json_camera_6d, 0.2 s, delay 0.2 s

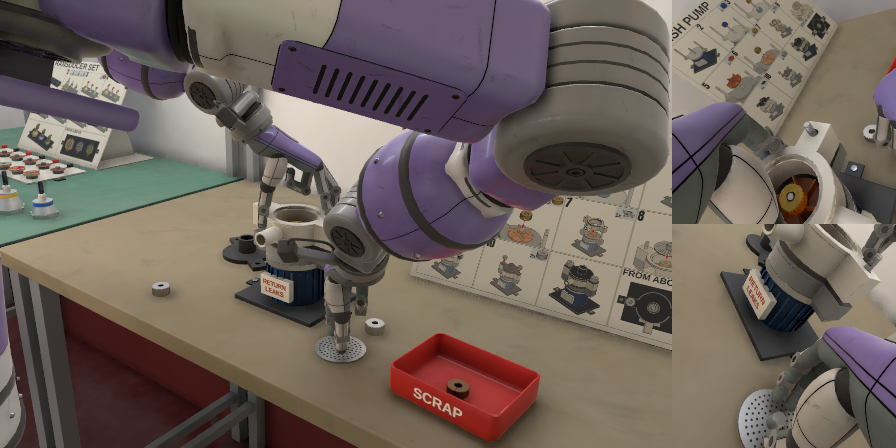R 5 144 770, -3 94 33, -6 -33 94, 25, tips 15 27 124, 23 67 125, 6 67 125, -10 40 66. L -57 -10 870, 0 95 30, -97 7 -24, 84, tips 14 3 125, 23 -98 127, 5 -94 126, -10 -43 56. Base. Camera 416, 3 -94 -33
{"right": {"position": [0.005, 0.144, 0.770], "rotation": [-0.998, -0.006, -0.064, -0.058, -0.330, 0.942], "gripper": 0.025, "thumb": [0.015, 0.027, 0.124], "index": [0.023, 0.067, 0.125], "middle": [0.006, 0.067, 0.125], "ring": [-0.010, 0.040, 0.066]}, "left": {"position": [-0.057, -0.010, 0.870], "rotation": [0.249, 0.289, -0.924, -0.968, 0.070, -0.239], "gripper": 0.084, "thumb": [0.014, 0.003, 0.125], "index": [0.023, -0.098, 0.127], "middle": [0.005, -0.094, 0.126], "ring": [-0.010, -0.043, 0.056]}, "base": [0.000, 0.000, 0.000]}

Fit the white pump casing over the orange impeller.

{"right": {"position": [0.005, 0.144, 0.769], "rotation": [-0.998, -0.006, -0.064, -0.059, -0.331, 0.942], "gripper": 0.026, "thumb": [0.015, 0.026, 0.124], "index": [0.024, 0.067, 0.125], "middle": [0.006, 0.067, 0.125], "ring": [-0.010, 0.040, 0.067]}, "left": {"position": [-0.057, -0.006, 0.869], "rotation": [0.246, 0.289, -0.925, -0.969, 0.067, -0.237], "gripper": 0.069, "thumb": [0.016, -0.021, 0.126], "index": [0.023, -0.090, 0.129], "middle": [0.007, -0.081, 0.125], "ring": [-0.010, -0.043, 0.056]}, "base": [0.000, 0.000, 0.000]}
